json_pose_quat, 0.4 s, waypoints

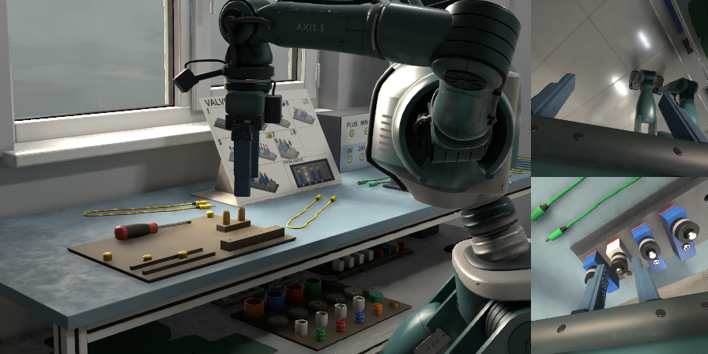R -10 -803 104, -6 11 -99, -84 -53 -1, 32. L 348 370 259, 0 0 -100, 0 -100 0, 110. Base. Camera 246 1385 475, 7 -98 -21, -100 -8 1
{"right": {"position": [-0.010, -0.803, 0.104], "rotation": [0.034, -0.874, 0.481, 0.056], "gripper": 0.032}, "left": {"position": [0.348, 0.370, 0.259], "rotation": [0.000, -1.000, -0.001, 0.000], "gripper": 0.110}, "base": [0.000, 0.000, 0.000]}

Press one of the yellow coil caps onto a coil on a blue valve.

{"right": {"position": [0.008, -0.777, 0.130], "rotation": [0.033, -0.879, 0.473, 0.056]}}
